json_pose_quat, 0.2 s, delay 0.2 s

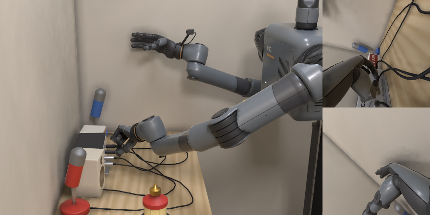R 494 -430 392, 97 24 3, 23 -96 16, 96, tips 17 -13 122, 29 106 124, 6 107 125, -18 107 121. L 610 -228 46, 62 -15 -77, -7 97 -24, 0, tips 16 -36 108, 24 -52 109, 6 -45 63, -14 -43 57. Camera 693 1315 735, -15 -93 -32, -99 16 0
{"right": {"position": [0.494, -0.430, 0.392], "rotation": [0.029, -0.680, -0.141, -0.719], "gripper": 0.096, "thumb": [0.017, -0.013, 0.122], "index": [0.029, 0.106, 0.124], "middle": [0.006, 0.107, 0.125], "ring": [-0.018, 0.107, 0.121]}, "left": {"position": [0.610, -0.228, 0.046], "rotation": [0.325, -0.074, 0.937, -0.104], "gripper": 0.000, "thumb": [0.016, -0.036, 0.108], "index": [0.024, -0.052, 0.109], "middle": [0.006, -0.045, 0.063], "ring": [-0.014, -0.043, 0.057]}}

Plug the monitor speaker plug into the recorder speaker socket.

{"left": {"position": [0.610, -0.229, 0.045], "rotation": [0.325, -0.073, 0.937, -0.104], "thumb": [0.016, -0.034, 0.108], "index": [0.024, -0.056, 0.109], "ring": [-0.013, -0.043, 0.057]}}
